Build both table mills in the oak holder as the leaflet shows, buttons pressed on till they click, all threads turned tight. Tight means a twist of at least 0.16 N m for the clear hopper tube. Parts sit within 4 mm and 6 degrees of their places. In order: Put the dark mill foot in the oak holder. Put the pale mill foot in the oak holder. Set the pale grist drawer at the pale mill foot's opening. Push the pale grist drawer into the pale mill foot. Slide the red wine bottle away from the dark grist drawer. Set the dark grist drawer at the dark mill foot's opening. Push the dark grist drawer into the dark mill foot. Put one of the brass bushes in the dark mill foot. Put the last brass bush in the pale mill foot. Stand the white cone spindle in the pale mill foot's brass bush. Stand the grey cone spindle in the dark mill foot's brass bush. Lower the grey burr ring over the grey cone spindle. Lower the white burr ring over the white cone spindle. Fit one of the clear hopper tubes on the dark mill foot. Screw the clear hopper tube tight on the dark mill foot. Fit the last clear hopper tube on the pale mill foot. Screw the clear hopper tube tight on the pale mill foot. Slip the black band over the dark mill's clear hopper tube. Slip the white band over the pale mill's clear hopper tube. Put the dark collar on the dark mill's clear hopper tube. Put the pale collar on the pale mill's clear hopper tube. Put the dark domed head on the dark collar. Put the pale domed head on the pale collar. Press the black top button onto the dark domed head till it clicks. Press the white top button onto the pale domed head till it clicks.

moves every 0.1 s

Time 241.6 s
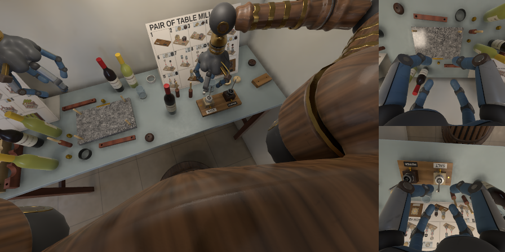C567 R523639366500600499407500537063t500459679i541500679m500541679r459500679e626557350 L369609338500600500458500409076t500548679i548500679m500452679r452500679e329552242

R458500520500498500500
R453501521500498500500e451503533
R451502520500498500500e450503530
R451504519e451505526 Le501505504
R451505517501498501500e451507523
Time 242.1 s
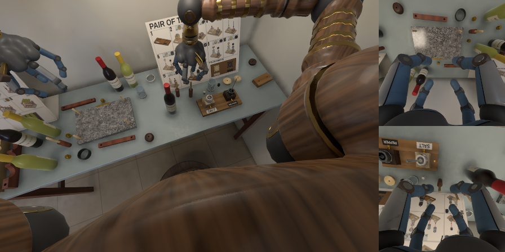C568 R498639377501600498406502534063t500459679i541500679m500541679r459500679e601558366 L369608337500600500458500409076t500548679i548500679m500452679r452500679e329551242

R451504515501498501500e450507521
R451507512501498501500e451509517
R450509508501498501500e449508515
R449510505501498501500e448509512 Le501503505
R449511501501498501500e447510509
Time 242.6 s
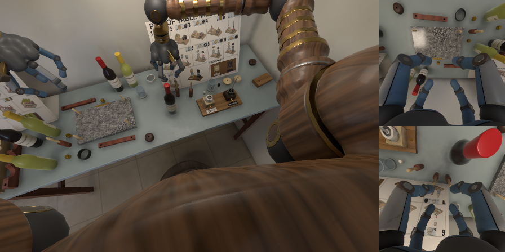C568 R470643383501600498405502531063t500459679i541500679m500541679r459500679e573561375 L369608337500600500458500409076t500548679i548500679m500452679r452500679e329552242

R449512498502498501500e448510506
R450514496502498501500e450513503
R451514496502497501500e450513500
R451516495501497501500e449512498
R453518494501497501500e450512495 Le501501503
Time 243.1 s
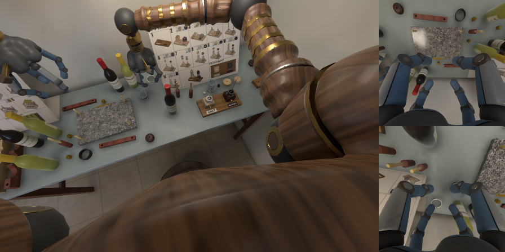C568 R445652382501600499404502527063t500459679i541500679m500541679r459500679e545569376 L370609337500600500458500409076t500548679i548500679m500452679r452500679e329553242

R458518494502497501500e456514493
R466517496e463510493
R481519496501498501500
R493516499
R500508500
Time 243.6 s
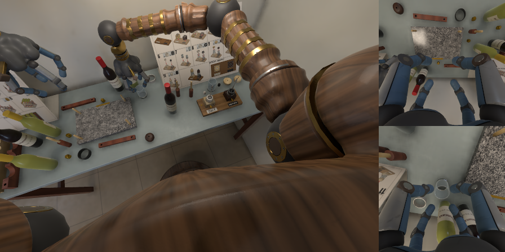C568 R426661380501600499403502522063t500459679i541500679m500541679r459500679e529572373 L370608337500600500458501409076t500548679i548500679m500452679r452500679e330551242

R502503500501500501500
hold
hold
hold
R502499499
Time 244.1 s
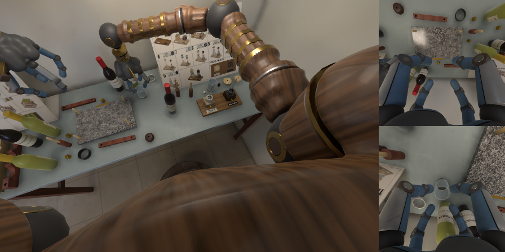C568 R426662380501600500403501522063t500459679i541500679m500541679r459500679e529573373 L370608337500600500458500409076t500548679i548500679m500452679r452500679e330551242

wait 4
L501499499
hold
hold
R502499499
hold
R502499500
hold
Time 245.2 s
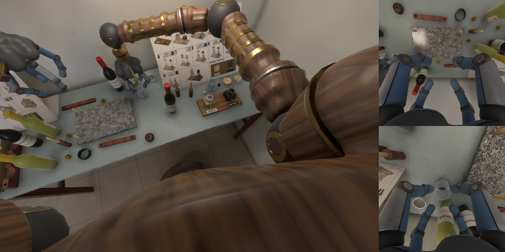C568 R427662380501600500403501522063t500459679i541500679m500541679r459500679e529573373 L370608337500600500458500409076t500548679i548500679m500452679r452500679e330551242

hold
R501506499500500501500
R501513499
R502517499
R501518499
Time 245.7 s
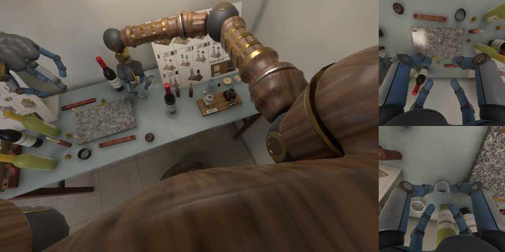C568 R426668380500600500403500522063t500459679i541500679m500541679r459500679e529576373 L370608337500600500458500409076t500548679i548500679m500452679r452500679e330551242

R501516499
R501511499e496504498
R502504500e497500499
R502500499e498501499
hold
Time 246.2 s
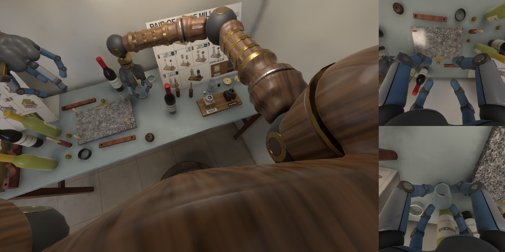C568 R427673380500600500403500522063t500459679i541500679m500541679r459500679e529579372 L370608337500600500458500409076t500548679i548500679m500452679r452500679e330551242

hold
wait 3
Rt500505500i495500500m500495500r505500500
hold
Rt500505500r505500500
Rt500505500i495500500m500495500r505500500
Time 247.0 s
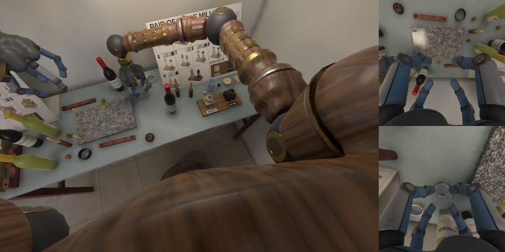C568 R427673380500600500403500522053t500464679i536500679m500537679r463500679e529579372 L370608337500600500458500409076t500548679i548500679m500452679r452500679e330551242

Rt500505500i495500500m500495500r505500500
Rt500505500i495500500m500495500r505500500
Rt500501500i500499500m499500500r502500500
Rt500503499i495500498m500495498r505500498
Rt500506497i491500496m500490496r509500496
Rt500509496i487500494m500487494r512500494
Rt500508496i488500495
Rm500488495r511500495
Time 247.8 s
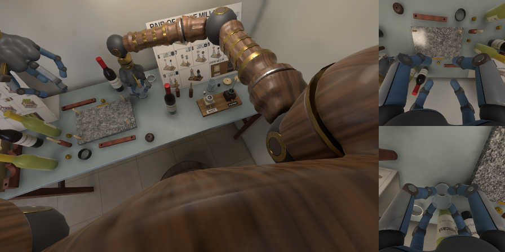C568 R427673380500600500403500522046t500468679i533500678m500534679r467500678e529579372 L370608337500600500458500409076t500548679i548500679m500452679r452500679e330551242

hold
hold
R502490500500498500500
R504481500500495500500
R509471500500490500500
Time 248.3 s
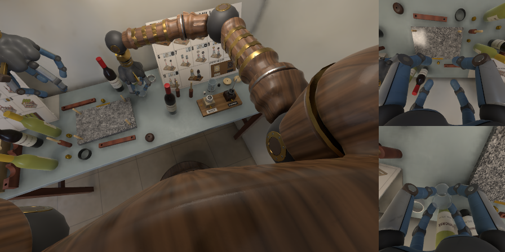C568 R428668380500600500401500517046t500468678i533500678m500534678r467500678e530577373 L370608337500600500458500409076t500548679i548500679m500452679r452500679e330551241

R515464500500485500500
R524460501500483500500e522478506
R532460502500482500500e530476506
R537462502499482500500e534477506
R541465501499482500500e537480503
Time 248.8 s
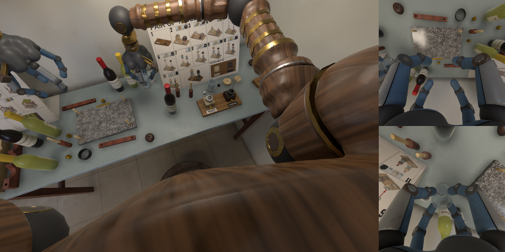C568 R443647381499600501401499484046t500468678i533500678m500534678r467500678e545564376 L370608337500600500458501409076t500548679i548500679m500452679r452500679e329551242

R543467501499483499500e540483502
R545467502500484499500e540482499 Le500500502
R548474500499483499500e544486497
R549475500499483500500e544488495
R552481499499484499500e545491493
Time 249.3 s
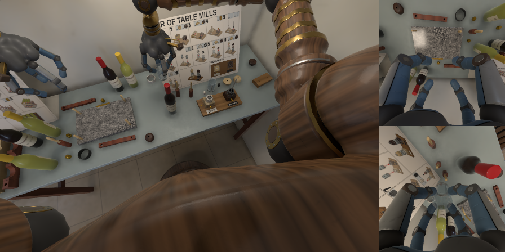C568 R468632382499600501412499453046t500468678i533500678m500534678r467500678e570556375 L370608337500600500458501409076t500548679i548500679m500452679r452500679e329552241

R553484497500484499500e547492490
R554488497500484499500e548494487
R554490497499485499500e546496485
R554490497499485499500e547497482
R555493496499484499500e547498479
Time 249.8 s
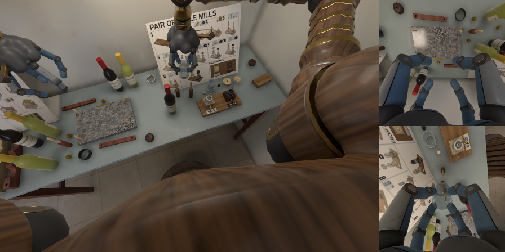C568 R496626380499600501430500429046t500468678i533500678m500534678r467500678e598552367 L369609337500600500458501409076t500548679i548500679m500452679r452500679e329551241

R555494495499484499500e547498476
R554493495500485499500e545499474
R554495496500485499500e543501472
R554496496499484499500e543502469
R554496495499484500500e540501466
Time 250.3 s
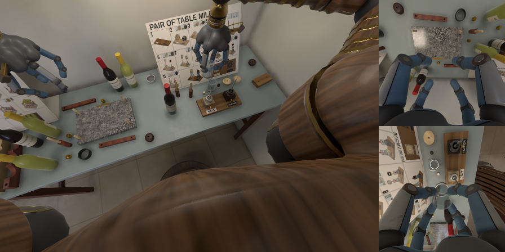C568 R526624378499600500455500411046t500468678i533500678m500534678r467500678e624552351 L369608338500600500458501409076t500548679i548500679m500452679r452500679e329551241

R553496495500483500500e538501464
R553495495500483499500e536503463
R551495495500483499500e532502463
R547496495500482499500e526503466
R541496496500482499500e521502470
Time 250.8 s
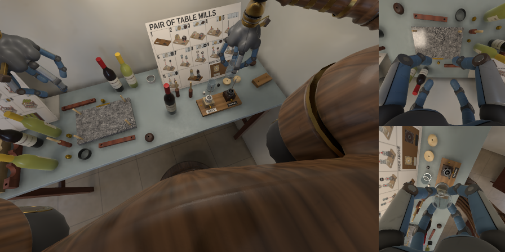C568 R553622376499600500487500401046t500468678i533500678m500534678r467500678e644553329 L369608338500600500458501409076t500548679i548500679m500452679r452500679e329551242

R530497497500484499500e515501478
R520498497500487499500e508501487
R511505498499492499500e504505495
R504514499500496499500m501489496r510501496e500509501
R501524499e500513502
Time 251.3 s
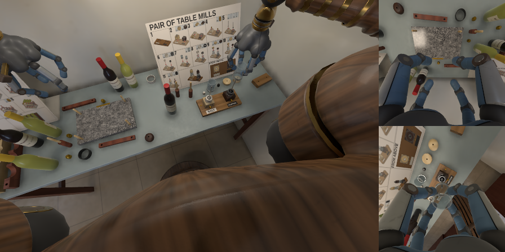C568 R561626376500600500504500400046t500468678i533500678m500534679r467500678e650556320 L369609338500600500458500409076t500548679i548500679m500452679r452500679e329551242

R500532498500500500500e499519503
R500535499e499521502
R500535499e499521502
R500530499e497518503
R500524499e498515502
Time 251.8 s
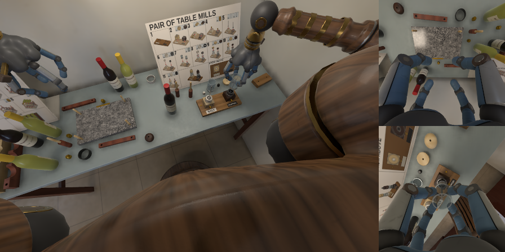C568 R561643376500600499504499400046t500468678i533500678m501534679r467501678e650566321 L369608338500600500458500409076t500548679i548500679m500452679r452500679e329551242

R500513498e498508502
hold
R500498499
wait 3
Ri488501495m500488495
hold
hold
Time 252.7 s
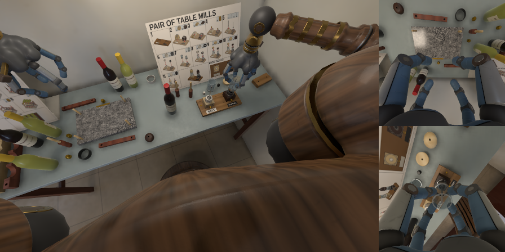C568 R561647375500600500504500400046t500468678i533500678m500534679r467500678e650568320 L369608338500600500458500409076t500548679i548500679m500452679r452500679e329551242

hold
hold
hold
hold
R499499499
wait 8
R500508498
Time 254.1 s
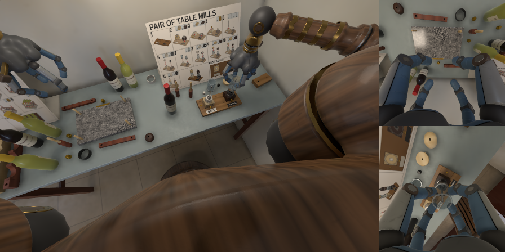C568 R561647376500600500504500400046t500468678i533500678m500534679r467500678e650568321 L369608338500600500458500409076t500548679i548500679m500452679r452500679e329551242

R500517498
R500521498
R500520498
R500516498
R500510499
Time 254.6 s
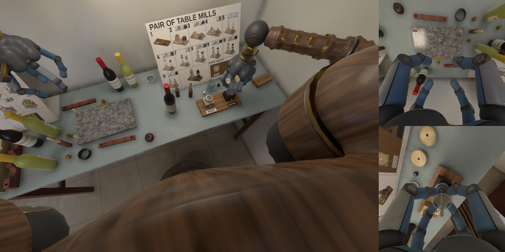C568 R561657375500600499504499400046t500468678i533500678m500534679r467500678e649575320 L369608338500600500458500409076t500548679i548500679m500452679r452500679e329551242

R500504499
hold
hold
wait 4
R500499499500520500500
R500499499500540500500e498511500
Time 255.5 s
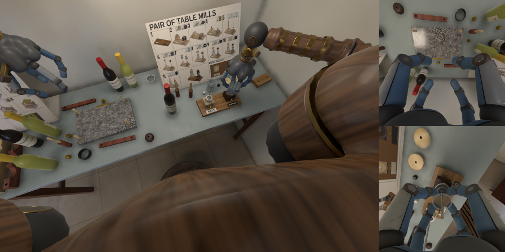C568 R561658375500600500483500401046t500468678i533500678m501534679r467501678e649576320 L369609338500600500458500409076t500548679i548500679m500452679r452500679e329551242

R500500499500547500500
R500500498500547500500
R500499499500547500500
R500499499500547500500
R499500499500548500500e496515500
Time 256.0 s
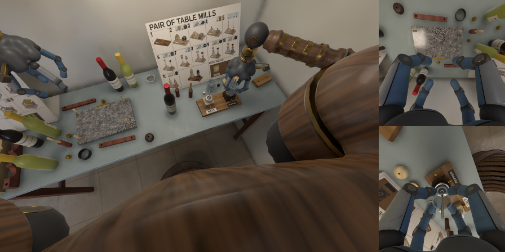C568 R561658375499600500412499452046t500468678i533500678m501534679r467501678e648586317 L369609338500600500458500409076t500548679i548500679m500452679r452500679e329552242

R499500499500548499500
R499499499500548499500
R500500499500549500500
R500500499500549500500
R500499499500549500500e494519498
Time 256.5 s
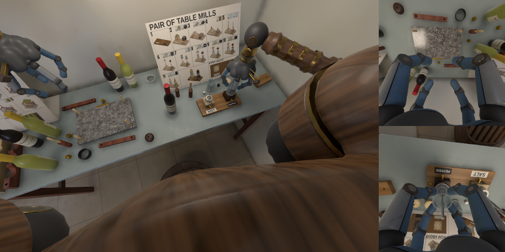C568 R561658375500600500410500543046t500468678i533500678m500534679r467501678e646596315 L369608338500600500458500409076t500548679i548500679m500452679r452500679e329551242

R499500499500549500500
R499500499500549500500i489502495m500487494
R500499499500549500500e491521498
R500500499500549500500
R500500499500549500500
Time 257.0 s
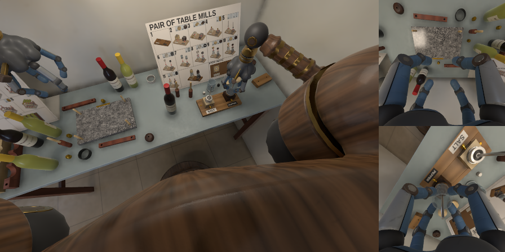C568 R561658375499600500481500598046t500468678i533500678m500533678r467500678e643608313 L369609338500600500458500409076t500548679i548500679m500452679r452500679e329552242

R500499499500550499500e488523499
R500499499500550499500
R499499499501549500500
R500499499501550500500e485524497
R500500499500551500500
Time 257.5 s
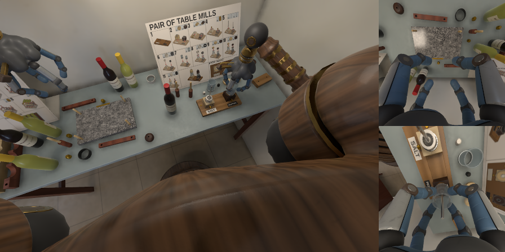C568 R561658375500600500570500572046t500468678i533500678m500534678r467500678e636621310 L369608338500600500458500409076t500548679i548500679m500452679r452500679e329551242

R500499499500549500500e484521500
R500499499500548499500e491510502
R500499499500547499500e497502503
R500499499501547500500e499499502
R500499499501543500500e501497503
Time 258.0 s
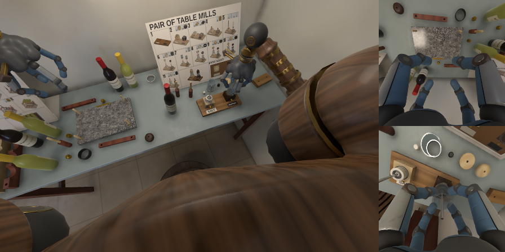C568 R561658375500600500599500489046t500468678i533500678m500534678r467500678e632627309 L369608338500600500458500409076t500548679i548500679m500452679r452500679e329551242

R500499499500530500500e505491504
R500499499500517500500e507488505
R500499499500507500500
hold
hold
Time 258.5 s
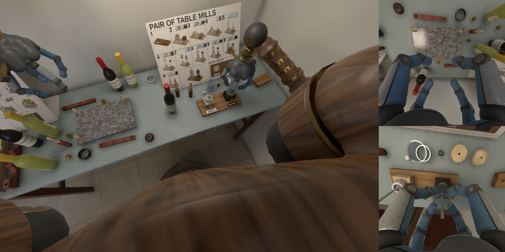C568 R561658375500600500594500466046t500468678i533501678m500534678r467500678e634624310 L369608338500600500458500409076t500548679i548500679m500452679r452500679e329551242

R500499499500498500500t500505498i493501497m500492497r507500497e504492503
R500499499500495500500t500501499i498500499m500498499r502500499e509483505
R501499499500484500500t500499500i501500500m500501500r499500500e514475506
R501499499500472500500t500498500i501500500m500501500r499500500
R501499499500467500500t500498500i502500500m501502500r498501500e511480505
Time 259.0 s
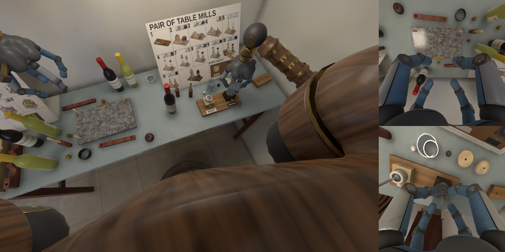C567 R561659375501600500600499496050t500466678i534501678m500536679r466500679e639615312 L369609338500600500458500409076t500548679i548500679m500452679r452500679e329552242

R500499499500462501500t500497500i503500500m501502500r498501500
R500499499500456501500t500497500m500503500r497500500e510478505
R500499499500452501500m500501500
R501499499500451500500t500498500i501499500m500501500
R501500499500451500500i501499500r499500500e507477506
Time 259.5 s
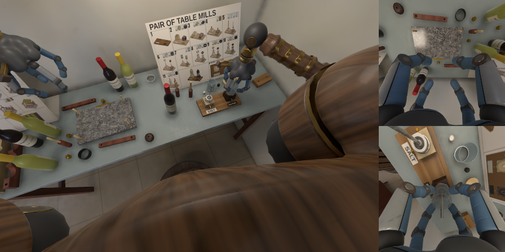C568 R561658375501600500574499568056t500463678i537501679m500538679r463500679e644603314 L369608338500600500458500409076t500548679i548500679m500452679r452500679e329551242

R500499499500451501500i501499500r499500500
R500499499500451501500t500499500i501500500r499500500
R500499499500451500500e504479507
R500499498500451500500
R500499499500452500500
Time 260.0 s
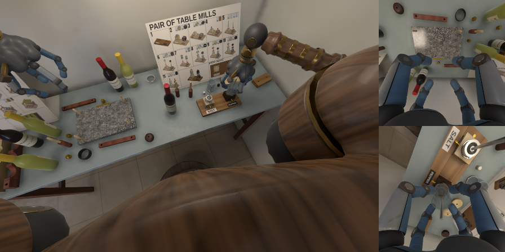C568 R561659375500600500479500598057t500461678i538500679m500538679r462500679e647592316 L369609338500600500458500409076t500548679i548500679m500452679r452500679e329551242

R500499499500453500500e503481506
R500499499500453500500
R501499499500453500500
R501499499500454500500e501484505
R500499499500454500500
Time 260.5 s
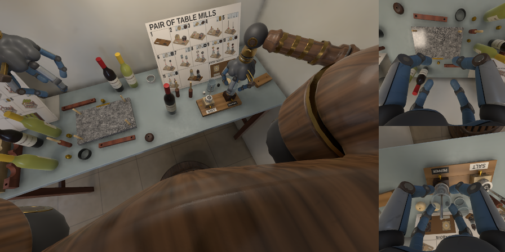C568 R561658375500600500410500545057t500461678i538500679m500538679r462500679e649582319 L369608338500600500458500409076t500548679i548500679m500452679r452500679e329551242

R500499499500453500500
R500499499500453500500e499485506
R500499499500453500500
R500499499500453500500
R500499499500453500500e499484506
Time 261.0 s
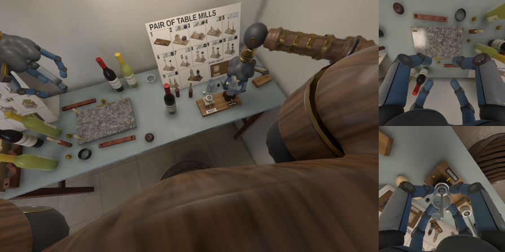C568 R561658375500600500410500457057t500461678i538500679m500538679r462500679e649574321 L369609338500600500458500409076t500548679i548500679m500452679r452500679e329551242

R500499499500453500500
R501499499500453500500
R500499499500454500500
R500499498500454500500e497487506
R500499498500453500500
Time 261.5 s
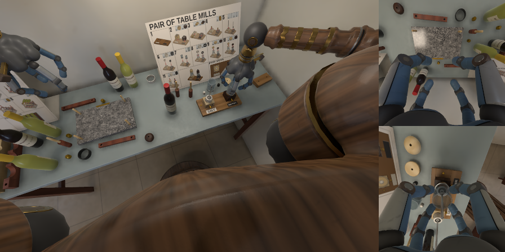C568 R561658375500600500478500403057t500461678i538500679m500538679r462500679e648565323 L369608338500600500458500409076t500548679i548500679m500452679r452500679e329551242

R500499499500453500500
R500499499500453500500e497490505
R500499499500453501500
R501499499500453500500e498487504
R501499499500458500500
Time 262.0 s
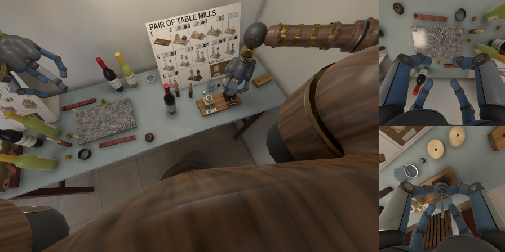C568 R561658375501600500562500422057t500461678i538500679m500538679r462500679e647559325 L369608338500600500458500409076t500548679i548500679m500452679r452500679e329551242

R500499499500470500500
R500499499500482500500
R500499499500492500500
hold
hold
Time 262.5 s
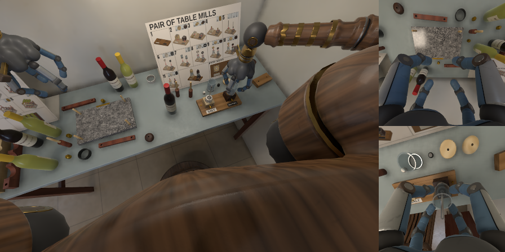C568 R561658375501600500579499439057t500461678i538500679m500538679r462500679e647557325 L369608338500600500458500409076t500548679i548500679m500452679r452500679e329551242

R500500499500502501500t500503500i497500500m500496500r504500500
R500500499500504501500t500504500i496500500m500495500r505500500
R500499499500505500500t500504500i496500500
R500499499500505500500t500504500i496500500m500495500r505500500
R500499499500505500500t500504500i495500500m499500500r505500500
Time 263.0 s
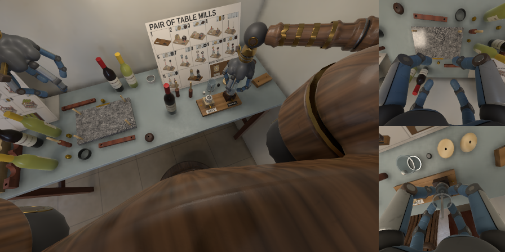C568 R561658375500600499575500434049t500466678i535500679m501535679r466500679e647558325 L369608338500600500458500409076t500548679i548500679m500452679r452500679e329551242

R500499499501507500500t500504500i500499500r505500500
R500499499501522500500t500501500i497500499m499496499r503500499
R500500499500539500500t500503498i493500496m500490496r507499496e500508501
R500500499500546500500t500506497i487501495m500486495r511499495
R500500499500547500500t500507496i487502494m500486494r512499494
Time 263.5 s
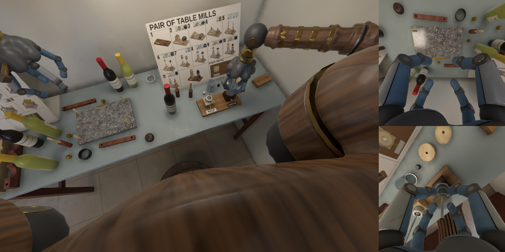C568 R561659375500600500523500403046t500468678i534499679m500533679r469500679e648562324 L369609338500600500458500409076t500548679i548500679m500452679r452500679e329552242

R500499498500547500500m500488495r511499495e498512501
R500499499500547500500i488502495
R500499499500547500500m501488495e498512501
R500499499500547500500
R500499498500547500500
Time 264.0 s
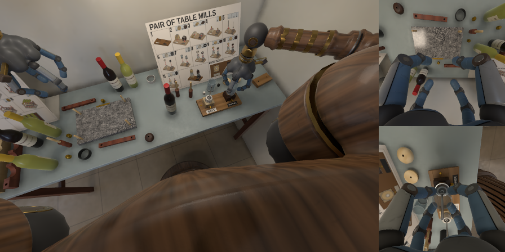C568 R561659375499600500438500421046t500468678i534499678m500532679r469500678e649568322 L369608338500600500458500409076t500548679i548500679m500452679r452500679e329551242

R500499498500547500500e499510500
R500499499500547500500
R500499499500547500500
R500499499500547500500
R499499499500547500500e497514501
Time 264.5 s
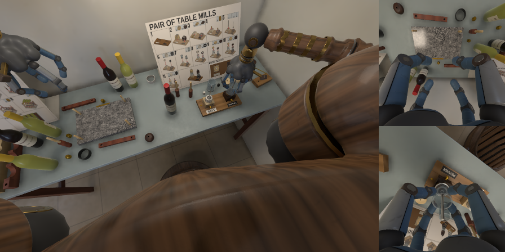C568 R561658375499600500400499500045t500468678i533499678m500533679r469500678e649576320 L369608338500600500458500409076t500548679i548500679m500452679r452500679e329551242

R500499498499547500500
R500499498500547500500
R500499499500547500500
R499499499500547500500e496516500
R500499499500547500500
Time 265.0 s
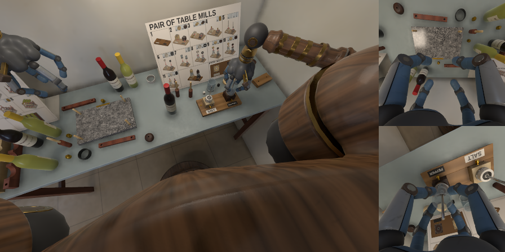C568 R561659375500600500432500573045t500468678i534499678m500533679r469500678e648585318 L369608338500600500458500409076t500548679i548500679m500452679r452500679e329551242

R500499499500547500500e496514500
R499499499500547500500i488503495m502488495
R499499499500548500500
R500499499500549500500
R500499499500549500500e494519498
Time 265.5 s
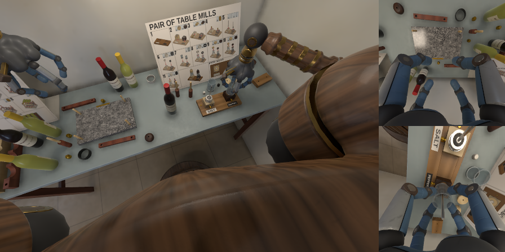C568 R561659375500600500526500597045t500468678i534499678m501533679r469500678e647595316 L369608338500600500458500409076t500548679i548500679m500452679r452500679e329551242

R499499499500549500500
R499499498500549500500
R500499499501549500500e492521497
R500499499501549500500
R500499499500549500500e490522498
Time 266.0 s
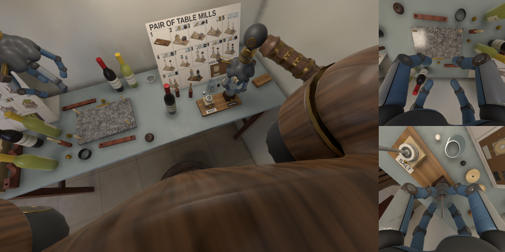C568 R561659375500600500593500536046t500468678i534499679m501533679r469500678e643607313 L369609338500600500458500409076t500548679i548500679m500452679r452500679e329552242

R500499499500549500500
R500499499500549500500i487504495r510498496e488523498
R500499499500542500500
R500499499500525500500e496505502
R500499499501511499500e502494504
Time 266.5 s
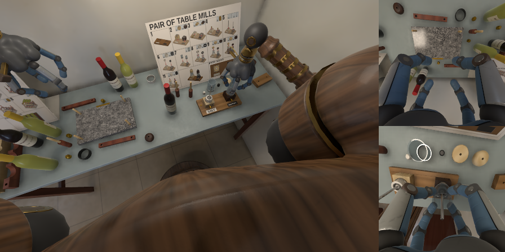C568 R561659375500600500595500467046t500468678i533500679m501533679r469500678e638617311 L369608338500600500458500409076t500548679i548500679m500452679r452500679e329551242

hold
hold
R500499499500498501500t500506498i489503495m502490496r509499496e502493503
R500499499500494501500t500502499i495501498m501496498r504499498e507483505
R500499499500483500500t500499500i501500500m500501500r499500500e511474508
